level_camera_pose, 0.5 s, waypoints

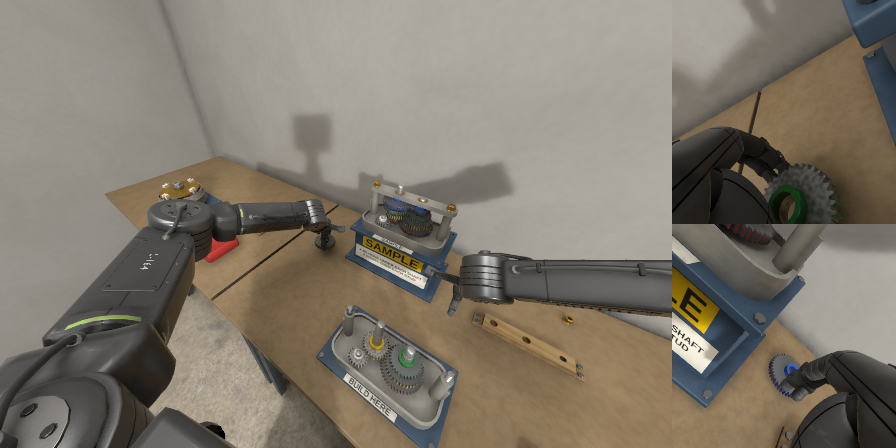R 285 462 307, 0 100 0, 61 0 79, 79, tips 13 -6 104, 20 85 105, 5 86 105, -8 34 55, -18 33 50. L -38 527 580, 0 100 1, -13 1 -99, 61, tips 13 -1 105, 20 -75 105, 5 -75 105, -8 -33 49, -18 -33 45. Base. Camera 577, 0 62 79, 100 0 0
R571616327500600500561500579079t500500500i500500500m500500500r500500500l500500500 L491632395500600501487501401061t500500500i500500500m500500500r500500500l500500500 B500500500

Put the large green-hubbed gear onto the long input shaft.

Rm501500500 L503617360500600500487500401047t501471498i499515499m500516497r500499498l500499498 B501500500
